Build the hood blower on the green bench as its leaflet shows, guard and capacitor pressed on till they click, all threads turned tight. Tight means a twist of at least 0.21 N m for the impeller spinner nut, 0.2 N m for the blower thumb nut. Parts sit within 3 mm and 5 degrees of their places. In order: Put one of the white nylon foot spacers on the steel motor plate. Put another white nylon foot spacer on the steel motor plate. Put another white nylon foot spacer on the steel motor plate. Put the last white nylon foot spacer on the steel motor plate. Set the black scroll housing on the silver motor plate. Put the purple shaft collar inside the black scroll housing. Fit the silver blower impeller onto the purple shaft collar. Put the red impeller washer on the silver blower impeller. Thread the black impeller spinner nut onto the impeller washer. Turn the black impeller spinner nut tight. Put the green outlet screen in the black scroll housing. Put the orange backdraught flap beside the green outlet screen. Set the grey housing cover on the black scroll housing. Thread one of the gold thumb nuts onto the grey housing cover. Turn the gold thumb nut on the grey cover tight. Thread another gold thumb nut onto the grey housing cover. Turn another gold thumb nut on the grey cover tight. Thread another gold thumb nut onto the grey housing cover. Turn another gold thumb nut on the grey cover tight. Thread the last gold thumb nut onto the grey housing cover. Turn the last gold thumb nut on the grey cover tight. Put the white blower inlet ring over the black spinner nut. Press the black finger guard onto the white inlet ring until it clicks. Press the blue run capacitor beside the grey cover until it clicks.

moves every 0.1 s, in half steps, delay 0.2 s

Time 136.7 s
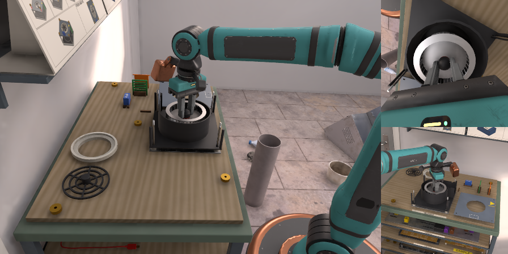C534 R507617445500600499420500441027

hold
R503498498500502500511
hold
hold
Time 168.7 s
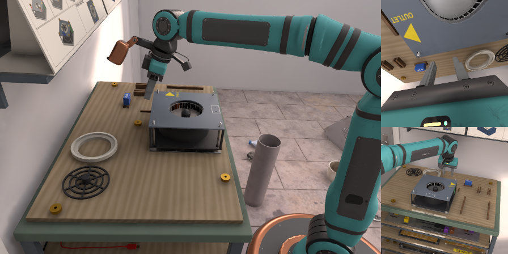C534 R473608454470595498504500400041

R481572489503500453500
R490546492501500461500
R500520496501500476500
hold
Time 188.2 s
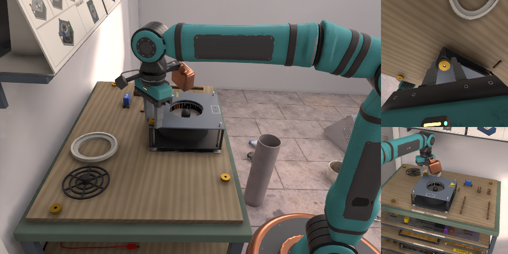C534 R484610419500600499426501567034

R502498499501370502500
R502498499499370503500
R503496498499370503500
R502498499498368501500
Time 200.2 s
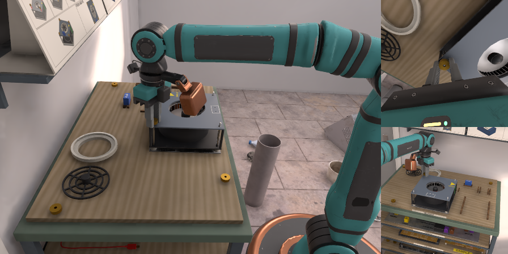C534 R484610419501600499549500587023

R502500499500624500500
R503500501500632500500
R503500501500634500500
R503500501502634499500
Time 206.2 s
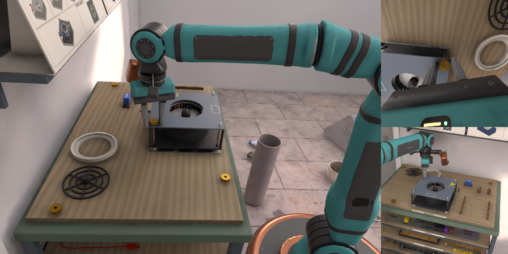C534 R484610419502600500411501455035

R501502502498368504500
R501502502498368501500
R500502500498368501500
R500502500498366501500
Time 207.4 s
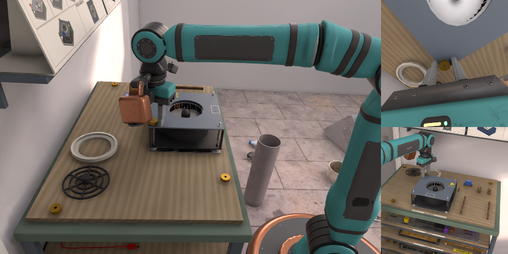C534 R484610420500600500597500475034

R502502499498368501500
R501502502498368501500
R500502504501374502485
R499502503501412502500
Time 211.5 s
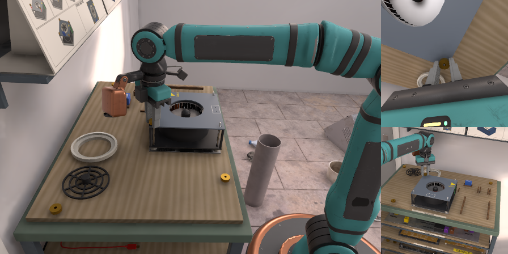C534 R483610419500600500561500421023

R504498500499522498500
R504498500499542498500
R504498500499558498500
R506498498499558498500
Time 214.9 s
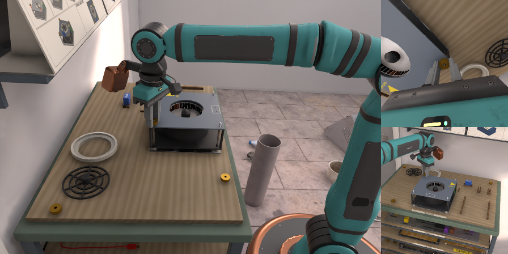C534 R483610420499600500453500412023

hold
R502498499500500500511
hold
hold
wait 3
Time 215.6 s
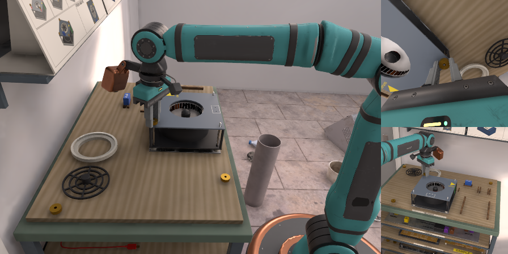C534 R483610420499600500453500412023

hold
hold
R503478498497502499500
R507462496
R518456488500498496500
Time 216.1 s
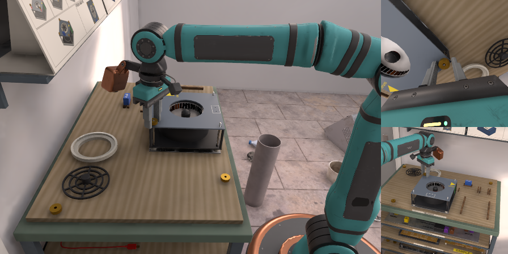C534 R483610420500600500453500412034

R535466480501490490507
R563482462500474486500
R591496446496458483500
R615508435496442486500
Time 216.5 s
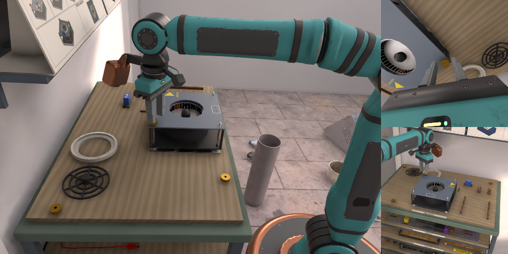C534 R487604417503600499455501411041

R625518429494432494500
R628528429494426502500
R626536430493422507500
R620548435493424512500
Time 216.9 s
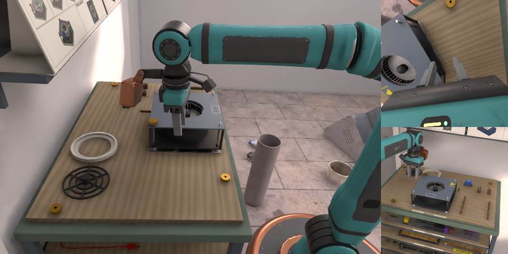C534 R506606406510599500489501401041

R612560437494428513500
R597568447496440512500
R577566457497452509500
R553554471496468505500
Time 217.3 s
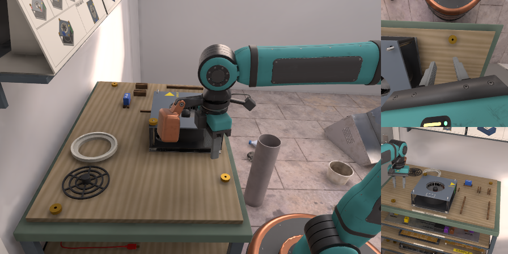C534 R527615394504600500535499406041

R533538481498482501500
R517520489500492500500
R508506495
hold
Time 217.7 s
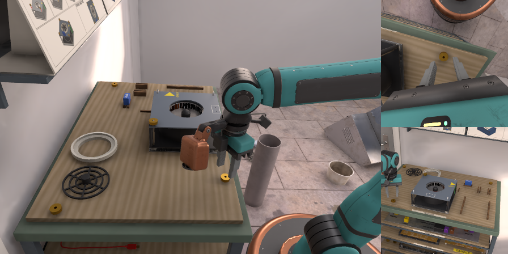C534 R536625389501600499552499415041

R503498501
hold
hold
hold
R500516504
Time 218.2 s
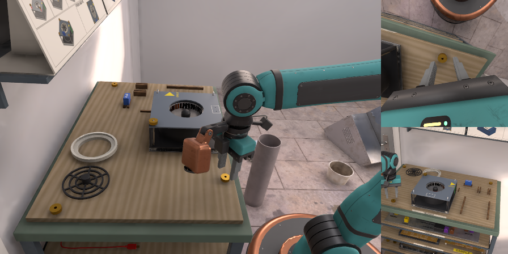C534 R536625389501600499553499415041

R501534509501498502500
R501544509
R502536506
R501522502
hold
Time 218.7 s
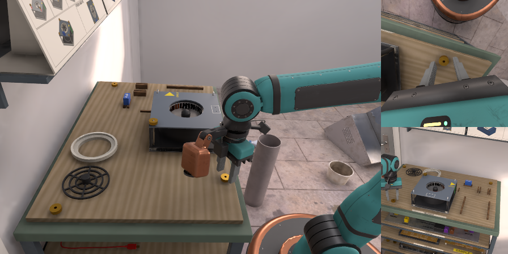C534 R536630390500600500553500415041

R502500499
hold
R503498501498500501478
hold
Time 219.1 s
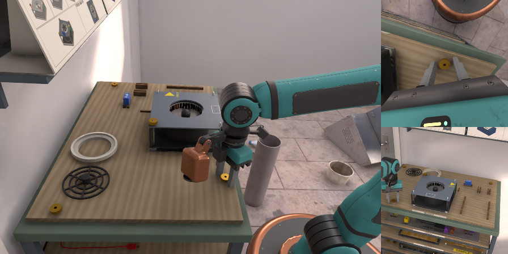C534 R536633390500600500553500415041

hold
R502498499
hold
R502498499500500500493
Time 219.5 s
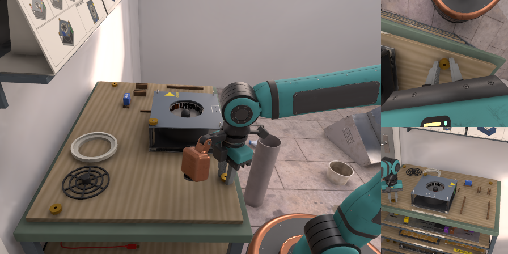C534 R536633390500600499553499415024

R503498501500500500504
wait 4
R499480506
R497458514501498502500
R493428533501486502500
R490406554501472502500
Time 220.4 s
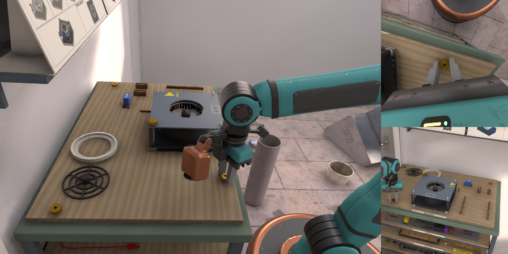C534 R536632391500600499553499415024

R485392576500456500500
R480390591502444499500
R480398608502432499500
R480410620502426499500
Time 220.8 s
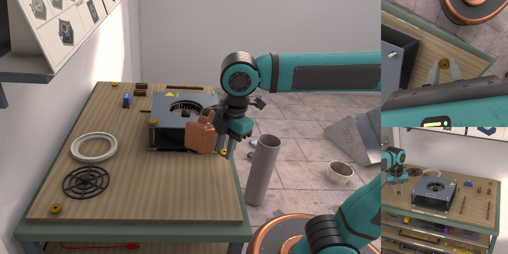C534 R533616401499600499568500427024

R483428632502422499500
R487444642502422499500
R491462649503422498500
R496476653503424498500
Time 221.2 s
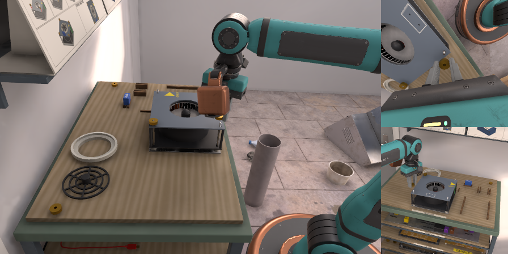C534 R530601422499600498593500464024

R501486652503430498500
R506492649502438499500
R509498635502452499500
R508504616502466499500
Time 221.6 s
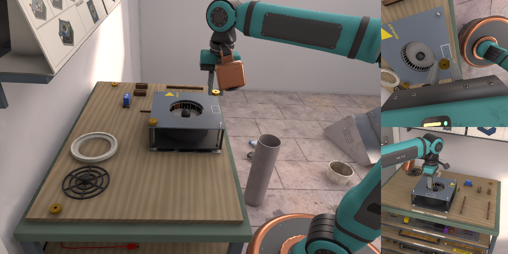C534 R529596448500600499600500508024

R505512585
R504514554503492501500
R503512527
hold
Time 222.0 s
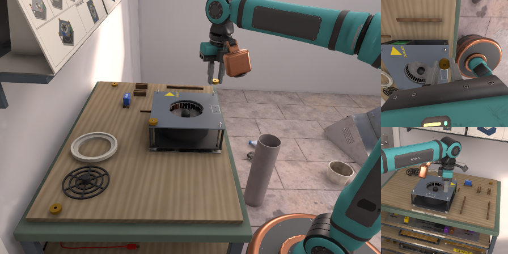C534 R530597467501600499596500528024

R501500502502500499500
hold
hold
hold
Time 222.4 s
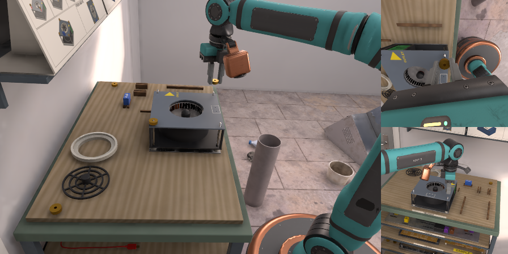C534 R530599470501600500596499528024

hold
hold
hold
R502498496
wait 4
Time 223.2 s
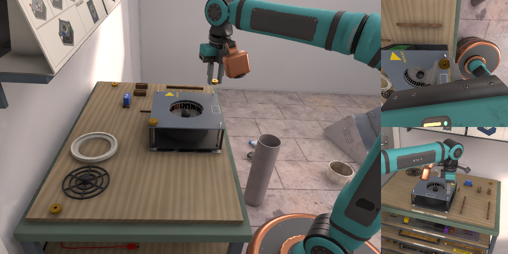C534 R530599470501600500596499528024

R503502498
R503506498498500501500
R503510498
R503510498
R503510498
R503510498
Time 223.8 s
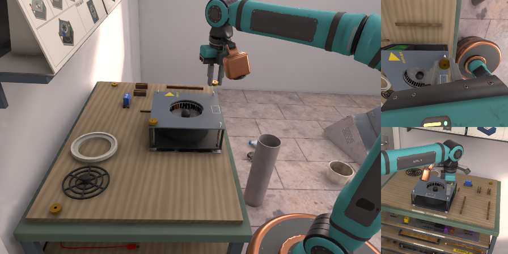C534 R530601470501600499596500528024

R502510499
R502512499
R502512499
R503512498
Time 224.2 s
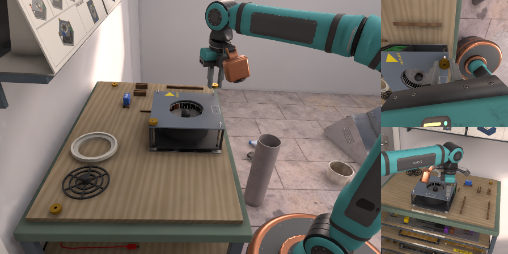C534 R530603470501600499596500528024

R503510498
R502510499
R501510497
R501512497
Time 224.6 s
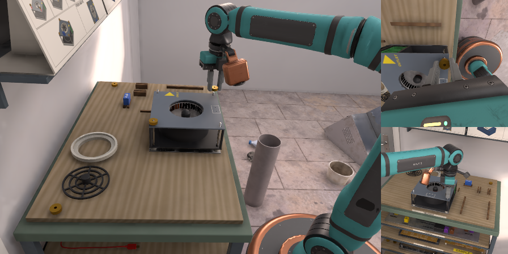C534 R530605470501600499596500528024

R501512497
R503512498
R503510498
R503510498
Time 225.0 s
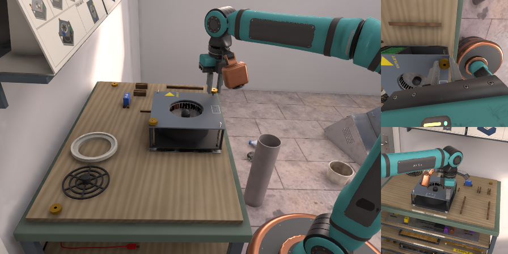C534 R530608470501600499596500528024

R502498499
hold
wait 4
R502498499500508500500
R502498499500546500500
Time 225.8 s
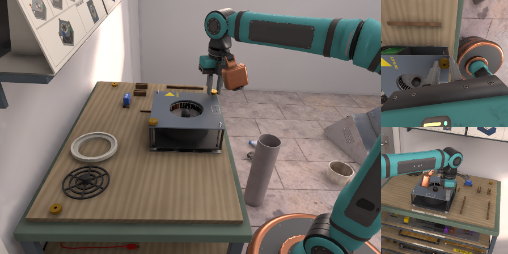C534 R530609470501600499596500528023

R502498499500590500500
R502498499502622499500
R503498498502632499500
R503498498502634499500
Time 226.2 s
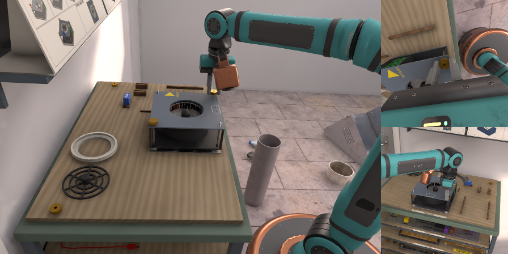C534 R530609470500600499600500495023

R503498498502634499500
R503498498501634497500
R503498498501634497500
R505498497501634497500
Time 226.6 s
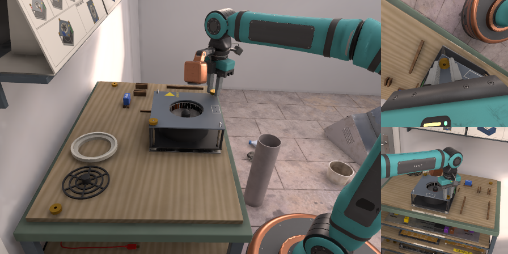C534 R530609470500600499564499423023

R505498497502634499500
R505498497502634499500
R505498497501634497500
R505498497501634497500
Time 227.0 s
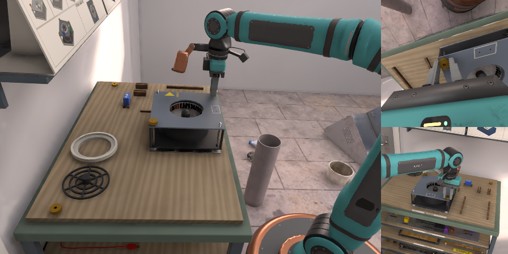C534 R530609470500600499488499401023

R505498497501634497500
R504498495501634497500
R504498495501634497500
R504498495501634497500
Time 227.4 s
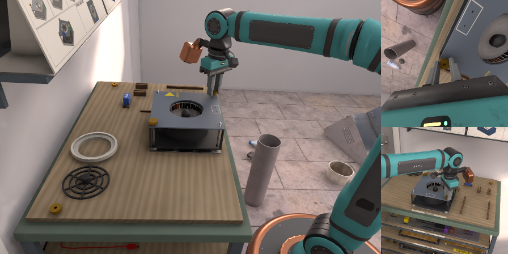C534 R530609470500600499419499442023

R504498495501634497500
R504498495499634498500
R503498493499634498500
R503498493498634497500
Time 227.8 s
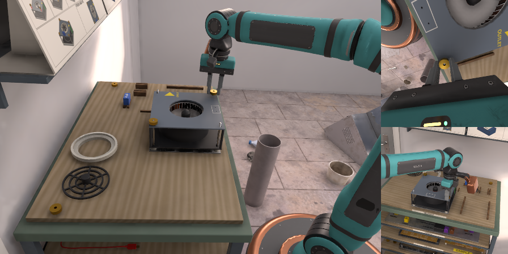C534 R530609470499600500402499520023

R501498494498634497500
R501498494498634497500
R501498494499634498500
R501498494499634498500
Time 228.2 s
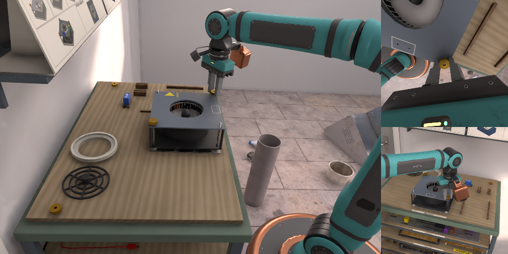C534 R530609470500600500448500586023

R501498494499626498500
R501498497497588499500
R501498497497544499511
hold
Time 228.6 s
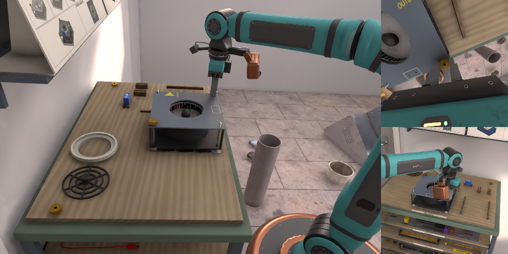C534 R530609470500600500525500597023

hold
hold
hold
hold
R503496498500484500500
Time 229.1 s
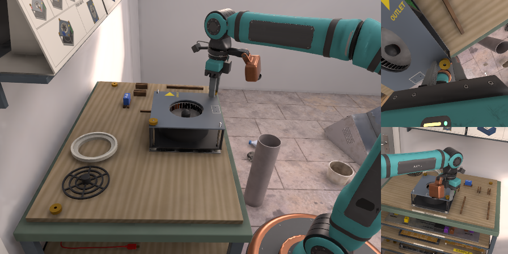C534 R530609470501600499536501593034

R503496498501464502500
R503496498501430502500
R501496497501400502500
R501498497500380500500
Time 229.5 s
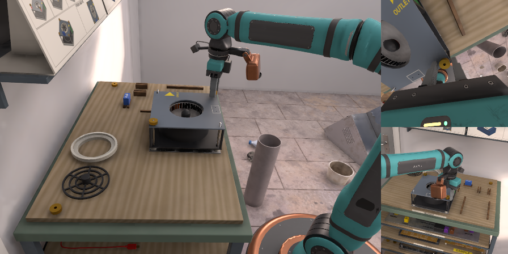C534 R530609470500600499523501597034

R501498497500372500500
R502498499500372500500
R503496498499372503500
R503498498499372503500
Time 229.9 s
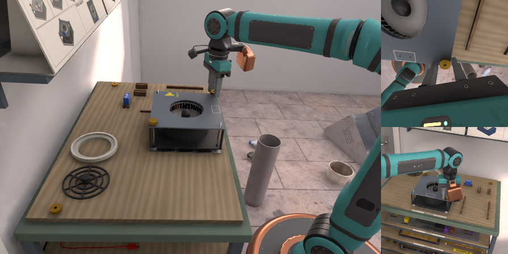C534 R530609470501600499453501588034

R503498498499372503500
R502498499501372502500
R502496499501372502500
R502496499501372502500
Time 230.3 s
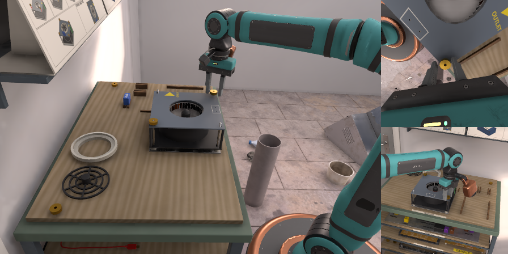C534 R530609470500600499404501529034

R502498499498372501500
R501498497498372501500
R501498497498372501500
R503496498499372503500
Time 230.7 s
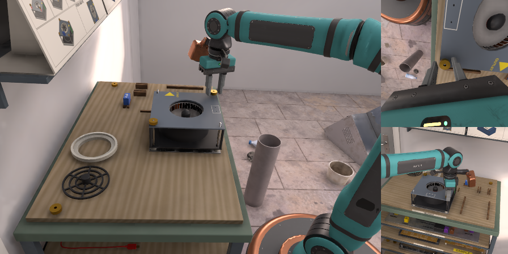C534 R530609470501600499412500453034

R503498498499372503500
R502498499499372503500
R502498499498372501500
R502498499498372501500
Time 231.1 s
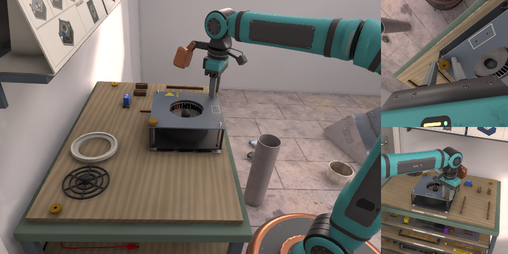C534 R530609469501600499471499404034

R502498499500372500500
R502498499499372503500
R502496499498372501500
R503496498498372501500
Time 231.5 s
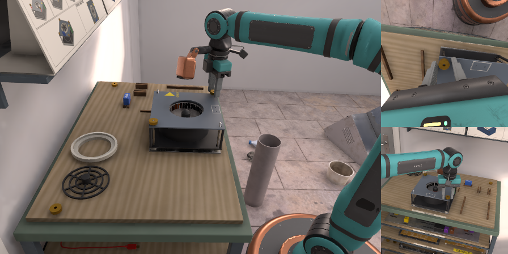C534 R530609470501600500548499412034

R502498499500372500500
R501498497500372500500
R501498497500372500500
R502498499498372501500
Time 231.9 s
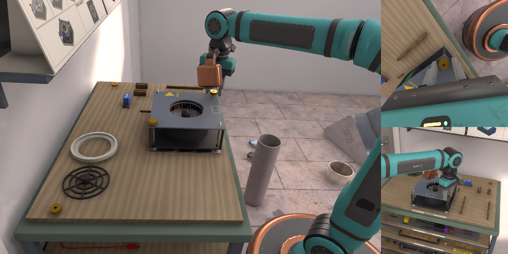C534 R530609470500600499596499472034

R503498498498380501500
R502498499500416500500
hold
hold
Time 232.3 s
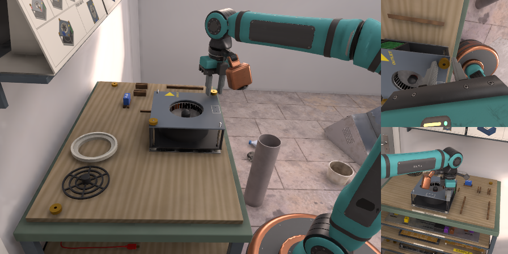C534 R530609470500600499589500546034

R503496498500498500485
R503496498
hold
hold
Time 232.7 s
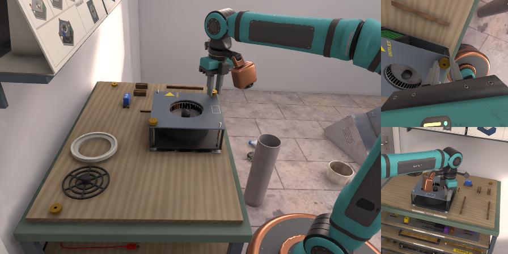C534 R530609470501600499583500555024

R503496498500502500493
R503496498500502500504
hold
hold
hold
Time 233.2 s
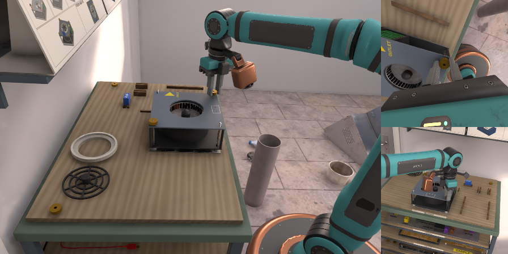C534 R530609470501600499584500555024

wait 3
R502496499500544500500
R502498499500588500500
R502498499502622499500
R502498499502630499500
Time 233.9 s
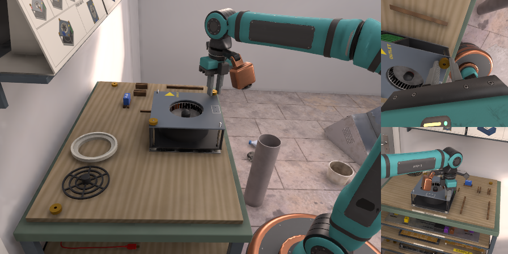C534 R530609469501600499590500543024

R503498498502632499500
R503498498502632499500
R504498500502634499500
R504498500501634497500
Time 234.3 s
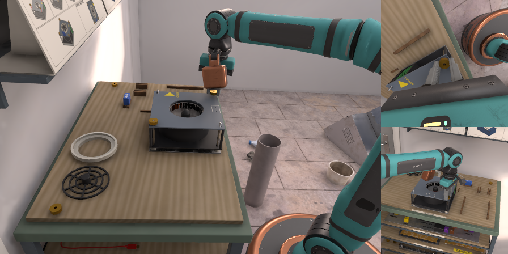C534 R530609469500600499594500467023

R506498498501632497500
R506498498501632497500
R505498497501632497500
R505498497501634497500
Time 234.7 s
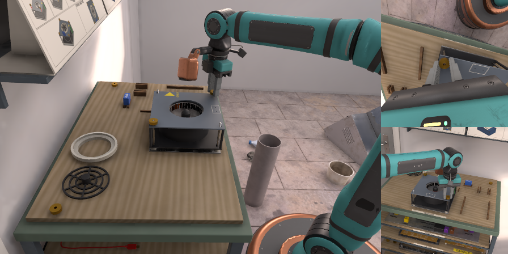C534 R530609470500600499541499409023

R507498496501632497500
R507498496501632497500
R507498496501632497500
R507498496499632498500
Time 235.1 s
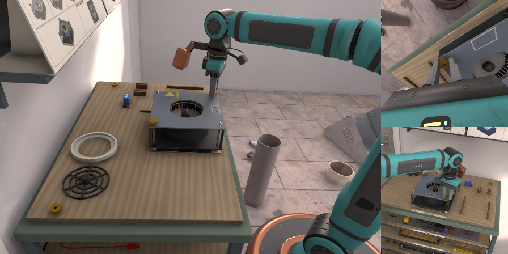C534 R530609470500600499462499407023

R506498494499632498500
R506498494499632498500
R506498494501634497500
R504498495498634497500
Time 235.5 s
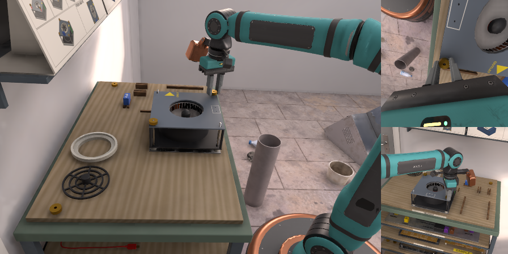C534 R530609470499600500407499463023

R503498493498632497504
R503498493498632497500
R503498493499632498500
R503498493499632498500
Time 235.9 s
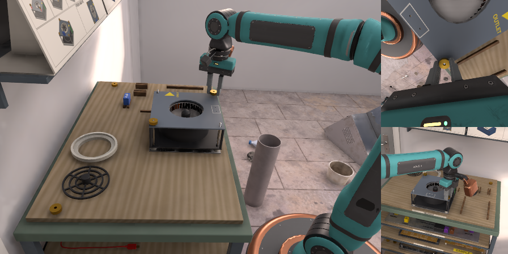C534 R530609470500600500409500542023

R501498494499632498500
R501498494499632498500
R501498494499632498500
R501498494499626498500
